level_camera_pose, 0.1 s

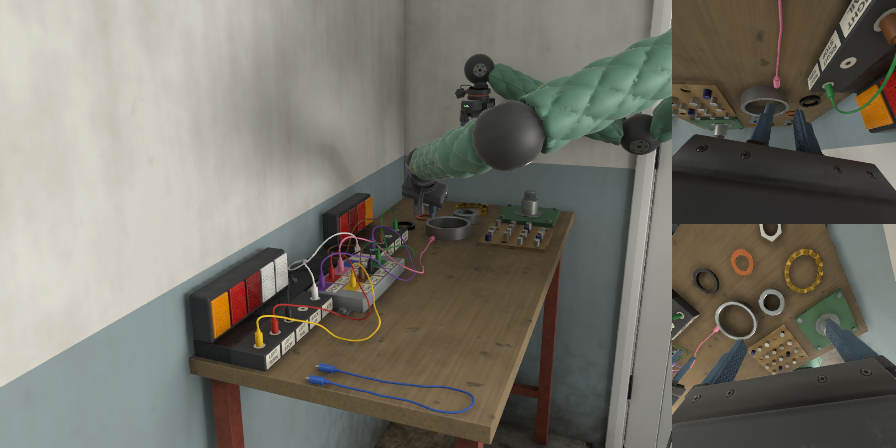R 418 349 1950, 0 100 0, 74 0 67, 110. L 228 492 1681, 12 76 64, -88 -22 42, 28. Camera 604, -1 30 96, 100 3 0
R605587738500600500574500567110 L557623670512576564412478542028

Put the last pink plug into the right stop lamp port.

L561632676521572566406496534028
